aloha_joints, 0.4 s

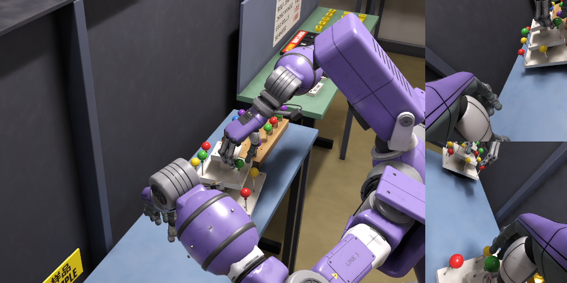R joints 141 32 -86 118 82 -67 41, 463 38 190, 5 -2 -100, 65 76 2, 31, tips 15 24 125, 24 70 126, 6 69 125, -10 40 66. L joints 142 81 -83 98 109 -79 -20, 489 360 216, 0 0 -100, -77 64 0, 42, tips 15 -18 124, 24 -75 126, 6 -75 126, -10 -41 66. Torso joints 300. Camera 50 1063 980, 36 -75 -55, -90 -44 2
[2.479, 1.411, -1.451, 1.712, 1.910, -1.374, -0.344, 0.43, 0.015, -0.018, 0.124, 0.024, -0.075, 0.126, 0.006, -0.075, 0.126, -0.010, -0.041, 0.066, 2.464, 0.555, -1.493, 2.053, 1.437, -1.164, 0.715, 0.32, 0.015, 0.024, 0.125, 0.024, 0.070, 0.126, 0.006, 0.069, 0.125, -0.010, 0.040, 0.066, 0.300]

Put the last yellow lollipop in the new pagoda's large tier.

[2.480, 1.410, -1.450, 1.714, 1.909, -1.375, -0.341, 0.44, 0.015, -0.018, 0.124, 0.024, -0.076, 0.126, 0.006, -0.075, 0.126, -0.010, -0.041, 0.065, 2.556, 0.628, -1.447, 2.052, 1.532, -1.252, 0.743, 0.32, 0.015, 0.024, 0.125, 0.024, 0.071, 0.126, 0.006, 0.069, 0.125, -0.010, 0.040, 0.066, 0.300]
